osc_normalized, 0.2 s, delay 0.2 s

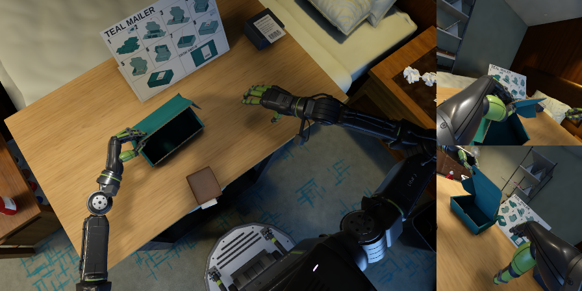R 484 -271 197, 34 17 -93, 83 41 38, 96, tips 15 -12 123, 21 104 125, 4 106 125, -12 107 122, -29 104 102. L 603 78 242, 4 -95 -31, -93 7 -36, 0, tips 16 -37 124, 21 -49 124, 4 -53 125, -13 -54 121, -25 -54 110. Base. Camera 225 81 1125, 24 -18 -95, -58 -81 1

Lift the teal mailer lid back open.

[0.000, 0.000, 0.000, 0.000, 0.000, 0.000, -1.00, 0.000, 0.000, 0.000, 0.000, 0.000, 0.000, 0.000, 0.000, 0.000, 0.000, 0.000, 0.000, 0.000, 0.000, 0.000, 0.000, 0.000, 0.000, 0.000, 0.000, 0.000, 1.00, 0.000, 0.000, 0.000, 0.000, 0.000, 0.000, 0.000, 0.000, 0.000, 0.000, 0.000, 0.000, 0.000, 0.000, 0.000, 0.000, 0.000, 0.000]
